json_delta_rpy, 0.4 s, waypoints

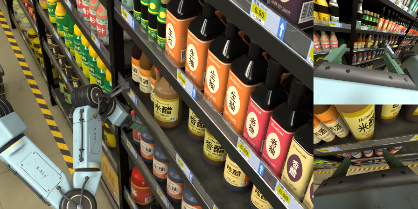R 303 -528 354, 53 -45 -72, -64 -77 1, 95. L 323 63 632, 24 -97 -7, -97 -24 0, 110. Camera -690 -909 1356, 71 22 -66, 31 -95 1

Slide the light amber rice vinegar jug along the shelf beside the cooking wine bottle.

{"done": true}
